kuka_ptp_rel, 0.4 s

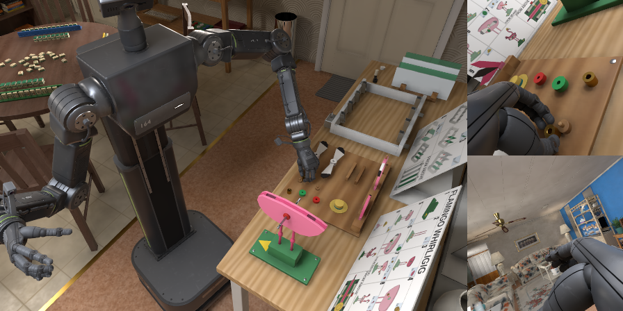R joints -15 15 66 131 -86 67 -155, 345 -409 385, 67 70 -24, 73 -58 35, 81, tips 13 -10 103, 18 89 104, 3 90 105, -11 90 102, -24 88 86. L joints 9 76 -54 104 30 -18 41, 391 364 18, 0 -1 -100, -96 29 0, 15, tips 13 -28 103, 19 -54 104, 5 -57 104, -8 -34 54, -18 -33 49. Torso joints 826. Base. Camera 868 -386 981, -54 47 -70, 69 73 -4

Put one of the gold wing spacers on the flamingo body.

L: PTP_REL {A1 0.00, A2 -0.25, A3 -0.01, A4 -0.20, A5 -0.08, A6 -0.02, A7 -0.07}
L: GRIP(27.7)
L: SET_thumb({thumb_x -0.6, thumb_y 3.4, thumb_z -0.1})
L: SET_index({index_x 0.5, index_y -2.8, index_z 0.0})
L: SET_middle({middle_x 0.0, middle_y 0.7, middle_z 1.0})
L: SET_ring({ring_x 0.0, ring_y 0.8, ring_z 0.0})
L: SET_little({little_x -0.1, little_y -0.5, little_z -0.4})
